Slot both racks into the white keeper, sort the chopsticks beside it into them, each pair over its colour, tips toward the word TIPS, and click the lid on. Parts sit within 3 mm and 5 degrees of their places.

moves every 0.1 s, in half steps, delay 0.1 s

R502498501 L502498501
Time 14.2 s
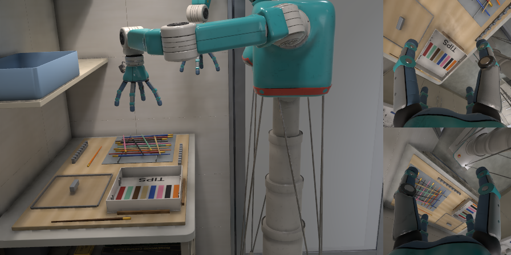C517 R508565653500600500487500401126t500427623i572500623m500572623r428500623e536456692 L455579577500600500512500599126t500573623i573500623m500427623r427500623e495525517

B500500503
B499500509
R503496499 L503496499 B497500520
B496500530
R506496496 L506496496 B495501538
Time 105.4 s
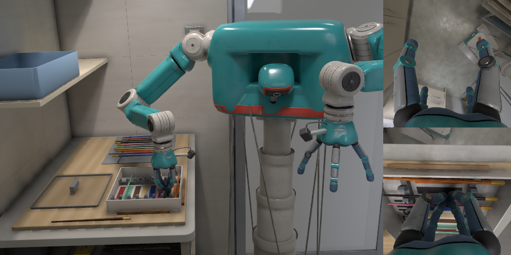C517 R475643547500600504429503429004t500491622i510500623m500509622r492500622e447589612 L580596458501600500406500534126t500573623i573500623m500427623r427500623e647542483

Rt500495501i503500500m500505501r495500501
Rt500494501i504500500m500506501r494500501
Ri505500500m500506501r494500501
Rt500498501i503500501m500503501r497500501
Rm500501500
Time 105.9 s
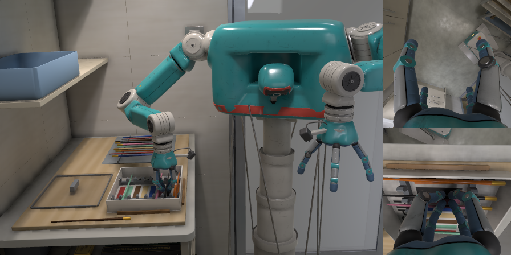C517 R475643547500600504429503429014t500486623i513500623m500514623r487500623e447589612 L580596458501600500406500534126t500573623i573500623m500427623r427500623e647542483

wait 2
R499492502
R499482502
R502466501
R502456501
R501462503
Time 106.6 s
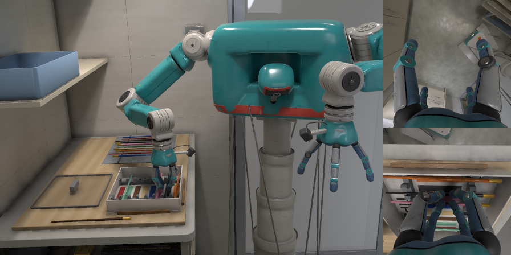C517 R475638547500600503429502430016t500485624i515500623m500514623r486500623e445587611 L580596458501600500406500534126t500573623i573500623m500427623r427500623e647542483

R499476502
R499488502
hold
hold
hold
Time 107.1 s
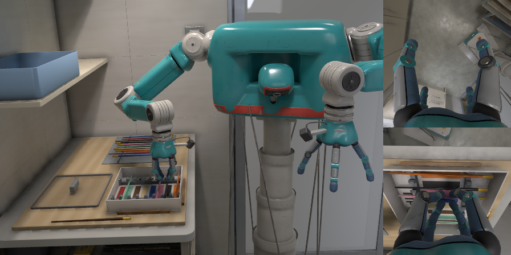C517 R475634547500600503429502430016t500485624i515500623m500514623r486500623e444586610 L580596458501600500406500534126t500573623i573500623m500427623r427500623e647542483

R499486506t500498500i502500500m500502500r498500500e491488500
R499476517500504500500e480472506
R494478539500512500500m500502500
R489486561500518500500
R488492578500522500500
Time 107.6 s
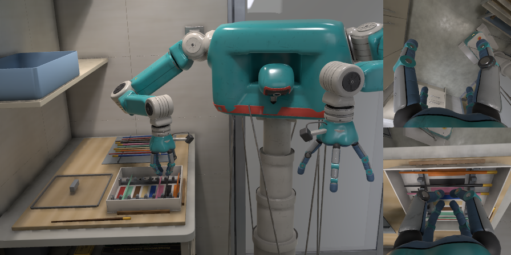C517 R474630555500600503424502435019t500483624i516500623m500516623r484500623e440580617 L580596458501600500406500534126t500573623i573500623m500427623r427500623e647542483

R487496581500524500500
R485498585500526500500
R485498585498526499500e504452597
R486498583498526499500e510448594
R487498586500526500500e513440591
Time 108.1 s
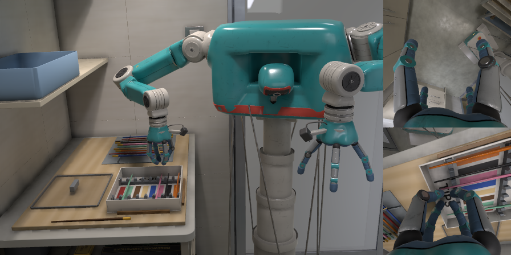C517 R470630577501600502411502455020t500483624i517500623m500517623r484500623e440568642 L580596458501600500406500534126t500573623i573500623m500427623r427500623e647542483

R487498586500526500500
R487498581500524500500e527438584
R485500570500520500500e541464581
R486500563500518500500e515428546
R485500559499518502500e471362487
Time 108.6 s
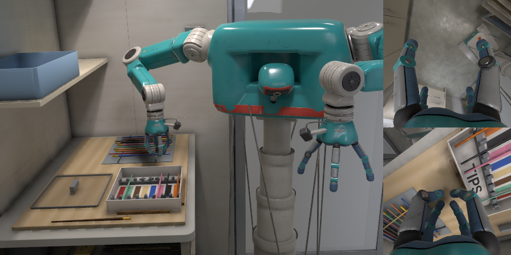C517 R466630598501600501403501475020t500483624i517500623m500517623r484500623e446551662 L580596458501600500406500534126t500573623i573500623m500427623r427500623e647542483

R487498549501516503500e446330424
R499498539501512498500e460370415
R505498535499510497500e499450487
R498496534498510499500e545526583
R492496538499512502500e585574637
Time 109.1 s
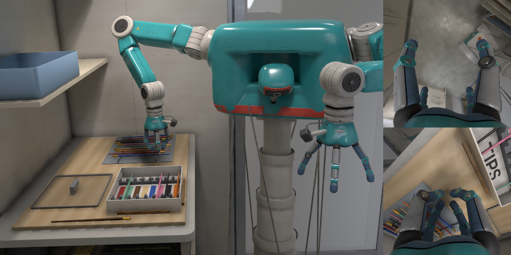C517 R465630608501600500401501486020t500483624i517500623m500517623r484500623e443528658 L580596458501600501406500534126t500573623i573500623m500427623r427500623e647542483

R491498542499512502500e615592641
R490498544499512502500e634594619
R491498546499514502500e641588592
R490498552499516502500e649588564
R486498562499518502500e658584547
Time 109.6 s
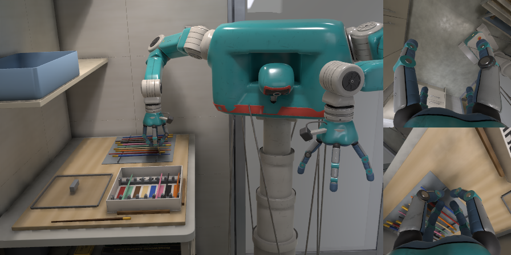C517 R462630620500600500400500498020t500483624i517500623m500517623r484500623e470547684 L580596458501600500406500534126t500573623i573500623m500427623r427500623e647542483

R485500570500522500500e654578523
R486500577502524501500e635562504
R484500582502524501500e616546494
R485500585502526501500e594532489
R486500583500526500500e571522487
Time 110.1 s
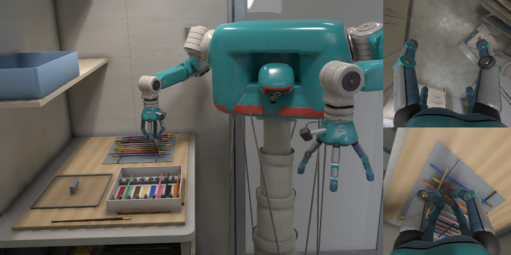C517 R459630643500600500402500522020t500483624i517500623m500517623r484500623e513567689 L580596458501600500406500534126t500573623i573500623m500427623r427500623e647542483

R483498584500524500500e556518487
R483498584502524501500e544522484
R483500584502526501500e533530479
R484500582502526501500e524536475
R483498584502526501500e515538476
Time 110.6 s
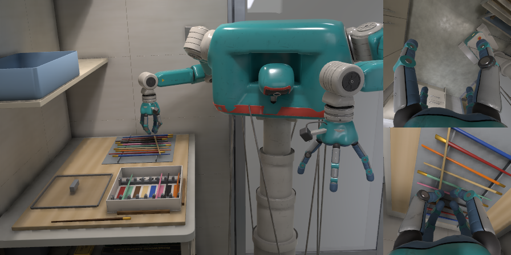C517 R455630666500600500410500544020t500483624i517500623m500517623r484500623e524574684 L580596458501600500406500534126t500573623i573500623m500427623r427500623e647542483

R483498584502524501500e504532480
R483500584500524500500e495516491
R486508583500526500500e489518491
R486526577502524501500e484526487
R487538564502520501500e482522490
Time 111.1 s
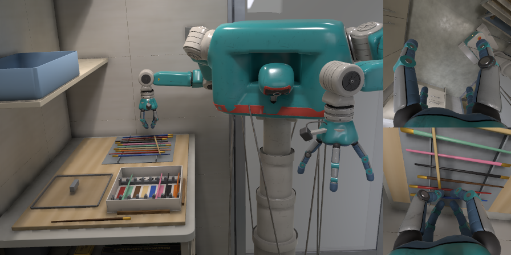C517 R451632688500600499423501564020t500483624i517500623m500517623r484500623e523580680 L580596458500600500406500534126t500573623i573500623m500427623r427500623e647542483

R491534540502512501500e486510496
R496522520e493506497
R499508508
hold
hold
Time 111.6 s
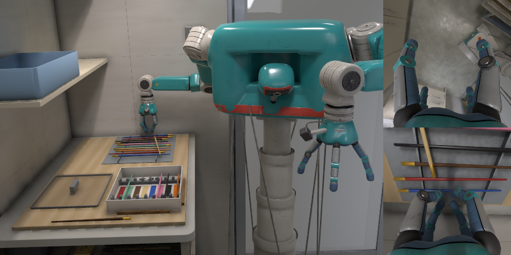C517 R450638694500600500427500568020t500483624i517500623m500517623r484500623e521582680 L580596458501600500406500534126t500573623i573500623m500427623r427500623e647542483

R500498500
hold
hold
R501500498
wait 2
R501508498500502500500
R504518495
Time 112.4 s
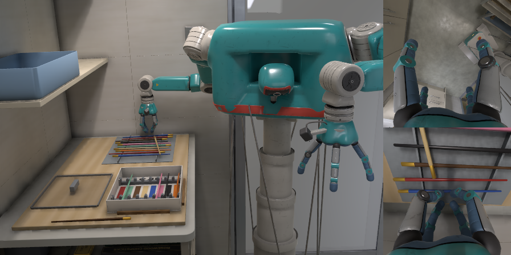C517 R450639693500600500427500568020t500483624i517500623m500517623r484500623e521582679 L580596458501600500406500534126t500573623i573500623m500427623r427500623e647542483

R504524495
R501522498t500505500i495500500m500496500r505500500
R500514500t500506500i494500500m500495500r506500500
Rt500506500
Rt500506499i494500499m500495500r506500499
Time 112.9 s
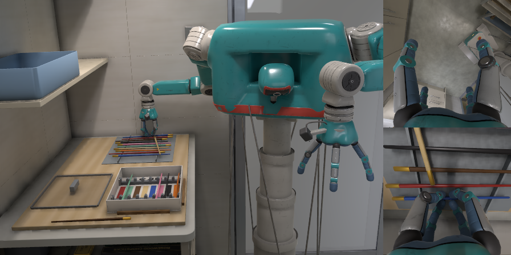C517 R450644693500600500427500569011t500488624i512500624m500513623r488500624e521584678 L580596458501600500406500534126t500573623i573500623m500427623r427500623e647542483

Rt500501499i494500499m500495500r501500499
Rt500502499i498500499m500498499r503500499
Rt500506497i494500496m500494496r508500496
R500498500t500509495i489500493m500490493r513500493
R501486498t500511494i487500492m500487492r516500491
R500472489500504500500t500506498i493500497m500493497r509500496
R503450464500512500500t500506497i491500495m500492496r509500495e508502497
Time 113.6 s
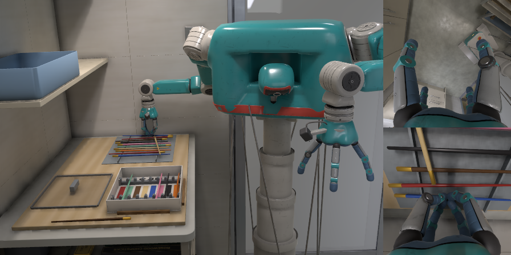C517 R450642692500600500428500569004t500492622i509500622m500510622r491500623e521584678 L580596458501600500406500534126t500573623i573500623m500427623r427500623e647542483

R506436435498522499500i490500494m500491495r511500494e513508490
R508448405498530499500t500507495i488500493m500489494r512500493e511522481
R510470387500536500500e505536469
R511486378500540500500e500546459
R512492377498542499500e492530473
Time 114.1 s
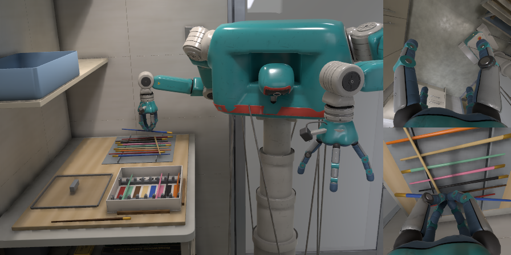C517 R452630666500600501451499587004t500492622i509500623m500510622r491500623e524590672 L580596458501600500406500534126t500573623i573500623m500427623r427500623e647542483

R512496377498540499500e484508497
R511498378498540499500e471496511
R511498378498542499500e455496513
R513498379498542499500e438500508
R514498377496540498500e422508499
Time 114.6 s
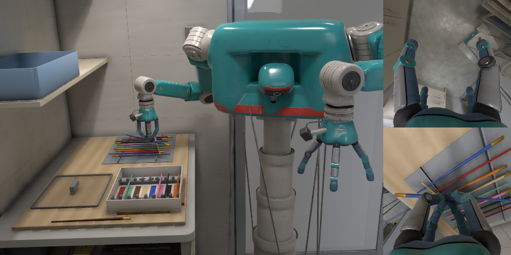C517 R455630632500600501486499599004t500492622i509500622m500510622r491500623e513591673 L580596458500600500406500534126t500573623i573500623m500427623r427500623e648542483

R512498377496540498500e405512487
R513496379498542499500e395516472
R513496379498542499500e388518456
R513498379499542497500e385518437
R513498379499542497500e386514420
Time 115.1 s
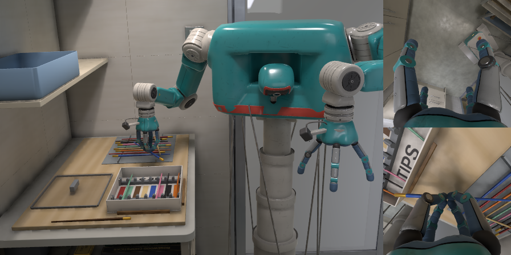C517 R458631599500600500523500597004t500492622i509500622m500510622r491500623e484596663 L580596458500600500406500534126t500573623i573500623m500427623r427500623e648542483

R513498379499542497500e392510407
R513498379499542497500e399506395
R513496379500540500500e409498389
R512496381500540500500e422492383
R512500387498538499500e437486388
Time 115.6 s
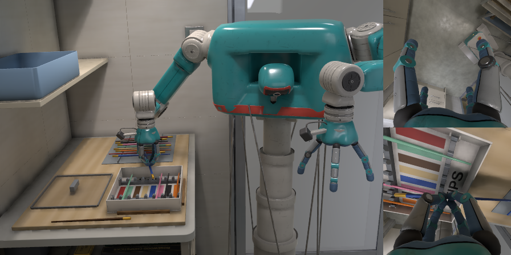C517 R461631565499600501557500582004t500492622i509500622m500510622r491500623e458596634 L580596458500600500406500534126t500573623i573500623m500427623r427500623e648542483

R511504404499534497500e454484404
R506504435499522497500e473488436
R504506465498512499500e488494467
R503504488
hold
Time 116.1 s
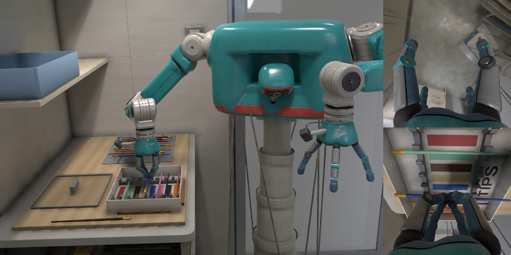C517 R463632550500600501571500570004t500492622i509500622m500510622r491500623e451594619 L580596458501600500406500534126t500573623i573500623m500427623r427500623e648542483

hold
R499498502500500500500
hold
R502506501497498501500e495494507
R504516502496494500500e493490512
R501530503e493490512
R502540501498498499500e499498508
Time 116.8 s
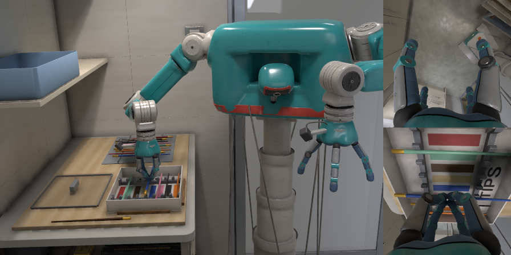C517 R463635550500600499569501572004t500492622i509500622m500510622r491500623e450592621 L580596458501600500406500534126t500573623i573500623m500427623r427500623e647542483

R500534500
R502522501t500508496
Rt500504497i492500495m500492495r508500495
Rt500498500i499500499m500499499r501500499
R499498502t500494501i505500501m500504501r495500501
